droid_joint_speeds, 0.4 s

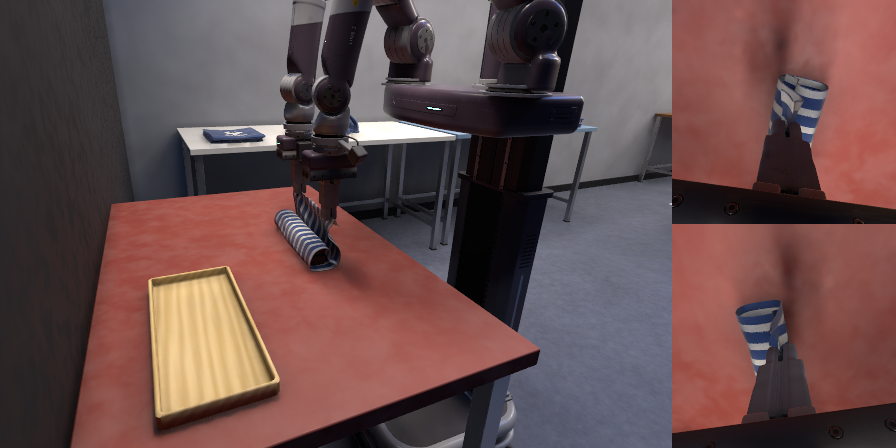R joints -15 40 29 101 1 10 -77, 392 -99 907, 0 0 -100, -100 -1 0, 2. L joints -16 35 39 93 0 13 -74, 394 91 908, 0 0 -100, 100 0 0, 2. Torso joints 823. Base. Camera 685 785 1174, -38 -85 -36, -92 40 3

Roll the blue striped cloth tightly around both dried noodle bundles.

[0.08, 0.38, -0.18, -0.49, -0.01, 0.29, -0.07, 0.97, 0.08, 0.44, -0.20, -0.51, 0.00, 0.27, -0.08, 0.97, 0.000, 0.000, 0.000, 0.000]
